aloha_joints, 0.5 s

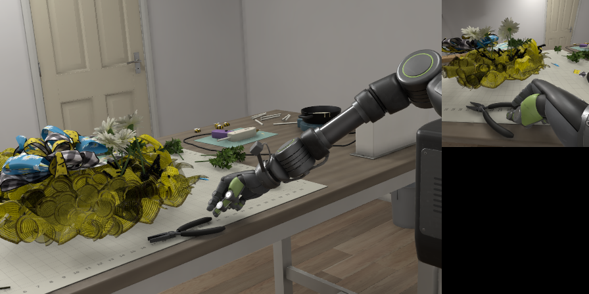R joints 116 24 41 90 33 12 -23, 623 49 962, 15 73 -67, 97 -23 -4, 5, tips 16 36 113, 19 65 113, 6 50 71, -12 46 64, -26 44 58. Torso joints 778. Camera -341 793 1415, 76 -61 -25, -64 -77 -7
[2.030, 0.421, 0.724, 1.572, 0.579, 0.211, -0.398, 0.06, 0.016, 0.036, 0.113, 0.019, 0.065, 0.113, 0.006, 0.050, 0.071, -0.012, 0.046, 0.064, -0.026, 0.044, 0.058, 0.778]

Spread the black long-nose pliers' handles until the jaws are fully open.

[2.119, 0.177, 0.539, 1.494, 0.776, 0.159, -0.397, 0.07, 0.017, 0.036, 0.114, 0.019, 0.065, 0.113, 0.006, 0.050, 0.071, -0.012, 0.046, 0.064, -0.026, 0.044, 0.057, 0.778]
